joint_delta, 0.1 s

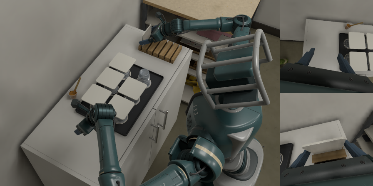R joints 86 80 -93 107 -125 42 43, 556 -408 863, 76 0 -65, 1 -100 1, 110. L joints 133 64 -114 119 -88 73 44, 469 261 991, 50 -9 -86, -17 -99 0, 76. Torso joints 265. Base. Camera 26 707 2002, 27 -54 -80, -88 -48 3

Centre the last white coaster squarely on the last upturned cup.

R496499499499497497503500 B500500500
